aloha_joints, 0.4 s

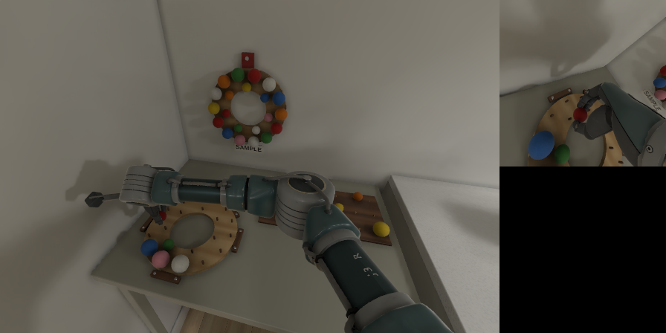R joints 83 0 -89 76 48 -76 71, 599 194 77, 0 0 -100, 99 16 0, 25, tips 16 25 124, 23 65 125, 6 66 125, -10 43 56, -22 42 51. Torso joints 671. Base. Head -7 36. Camera 141 -12 558, 81 -10 -58, -13 -99 0
[1.447, -0.007, -1.554, 1.320, 0.833, -1.320, 1.244, 0.26, 0.016, 0.025, 0.124, 0.023, 0.065, 0.125, 0.006, 0.066, 0.125, -0.010, 0.043, 0.056, -0.022, 0.042, 0.051, 0.671, 0.000, 0.000, 0.000, -0.130, 0.620]

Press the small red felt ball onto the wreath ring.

[1.446, -0.004, -1.555, 1.323, 0.831, -1.319, 1.245, 0.11, 0.017, 0.035, 0.122, 0.023, 0.060, 0.125, 0.006, 0.063, 0.124, -0.010, 0.043, 0.055, -0.021, 0.041, 0.052, 0.671, 0.000, 0.000, 0.000, -0.129, 0.620]
